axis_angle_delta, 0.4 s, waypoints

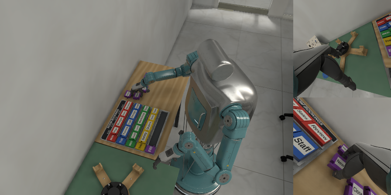R 379 -467 18, 0 0 -100, 87 -50 0, 35, tips 16 13 125, 15 81 126, 6 44 74. L 402 237 227, 0 0 -100, -100 0 0, 96, tips 15 12 123, 21 -106 124, 4 -106 125. Base. Camera 655 804 1450, -18 -64 -75, -96 29 -2

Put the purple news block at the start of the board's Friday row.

right position: 0.0 0.0 0.0; gripper: 1.4; thumb: 0.0 1.6 -0.2; index: 0.1 -1.7 -0.2; middle: 0.1 0.0 -0.3
left position: 0.0 0.0 0.0
base: 0.0 0.0 0.0
